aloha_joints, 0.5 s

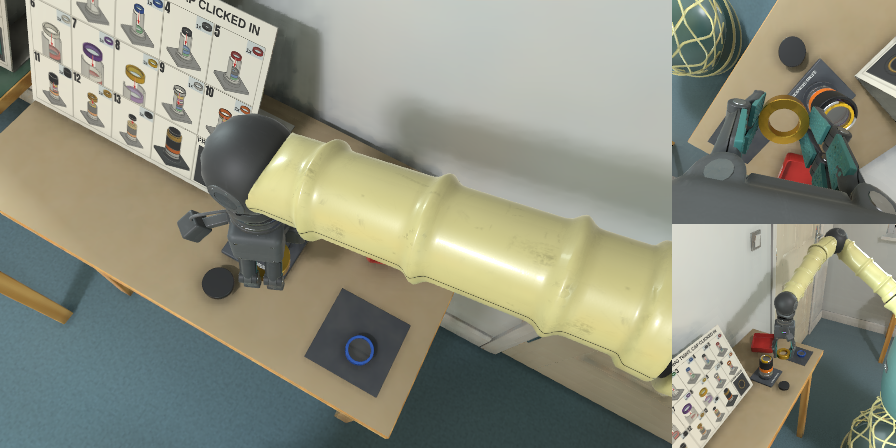R joints 123 24 67 111 -64 -73 -24, 627 36 862, 0 0 -100, 98 18 0, 55. Torso joints 413. Camera 428 -64 1460, 41 4 -91, 26 -96 8
[2.152, 0.427, 1.169, 1.935, -1.113, -1.282, -0.416, 0.49, 0.413]

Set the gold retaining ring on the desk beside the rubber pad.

[2.262, 0.388, 0.990, 2.036, -1.066, -1.093, 0.588, 0.40, 0.413]
